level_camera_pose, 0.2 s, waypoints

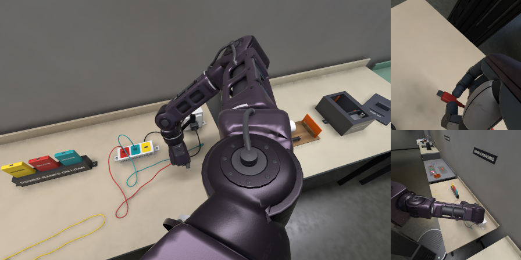R -40 613 326, 0 97 25, 33 24 -91, 3, tips 15 27 90, 15 47 92, 6 39 52, -9 35 46, -18 35 42. Base. Head -61 53. Camera 718, 0 80 60, 100 0 0
R490653331500597525533524409003t500500500i500500500m500500500r500500500l500500500 B500500500 E500500

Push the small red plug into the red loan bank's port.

R490653331500597525533524409000t501513493i503487491 B510519500 E501500
